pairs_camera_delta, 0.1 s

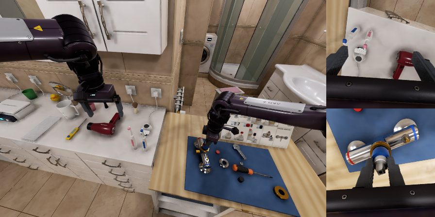R 243 186 659, 0 75 67, -31 63 -71, 22. L -227 20 478, 0 75 66, -100 0 0, 110. Base. Camera 733, 0 -75 -66

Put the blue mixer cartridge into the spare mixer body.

R: position x=+0 y=+5 z=+3 grip=-22 | L: position x=+0 y=+0 z=+0 | base forward=+0 left=+0 turn_left=+0.0
